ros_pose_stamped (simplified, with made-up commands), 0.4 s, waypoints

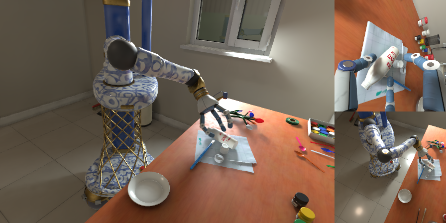R 449 402 805, 69 36 -63, 68 -61 40, 71, tips 0 -43 147, 38 21 147, -38 21 146. Camera 1014 41 1193, -86 21 -46, 20 98 7
pose: {position: {x: 0.4491, y: 0.4017, z: 0.8045}, orientation: {x: 0.788, y: 0.439, z: 0.432, w: 0.013}}
gripper: {position: 0.0706}
thumb: {thumb_x: 0.0000, thumb_y: -0.0434, thumb_z: 0.1469}
index: {index_x: 0.0375, index_y: 0.0214, index_z: 0.1467}
middle: {middle_x: -0.0376, middle_y: 0.0215, middle_z: 0.1464}

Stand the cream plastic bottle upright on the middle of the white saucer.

pose: {position: {x: 0.4629, y: 0.4086, z: 0.7837}, orientation: {x: 0.787, y: 0.439, z: 0.432, w: 0.011}}
gripper: {position: 0.0604}
thumb: {thumb_x: 0.0000, thumb_y: -0.0374, thumb_z: 0.1470}
index: {index_x: 0.0325, index_y: 0.0194, index_z: 0.1467}
middle: {middle_x: -0.0334, middle_y: 0.0194, middle_z: 0.1464}
